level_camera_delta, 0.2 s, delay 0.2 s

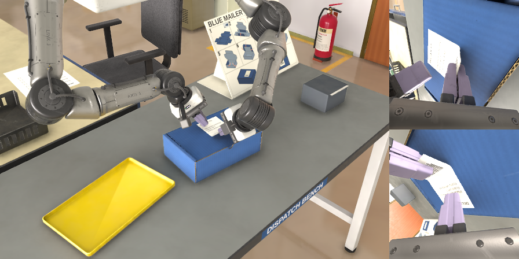R 11 717 1059, 56 82 13, -81 57 -15, 0. L 79 730 1022, -41 71 58, 41 71 -57, 0. Base. Camera 1648, -1 58 81, 100 2 0

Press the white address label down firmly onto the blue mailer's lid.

R516513513500500500500 L500499501500500500516 B500500500
